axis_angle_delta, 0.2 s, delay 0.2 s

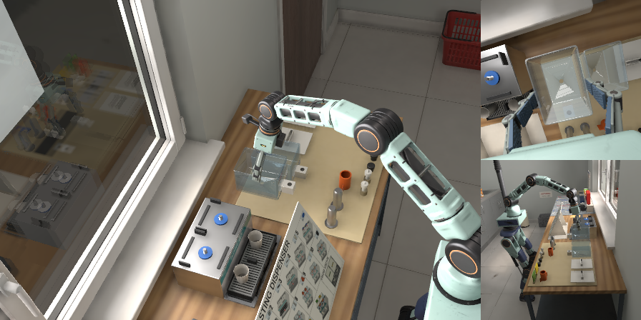R 670 -253 199, 17 -1 -99, 0 -100 1, 109. Base. Camera 204 842 1583, 30 -59 -75, -93 -36 -8

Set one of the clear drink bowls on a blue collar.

position: 1.1 5.0 7.4; rotation: -0.08 -0.99 0.08 0.1; gripper: 10.0
base: 0.0 0.0 0.0
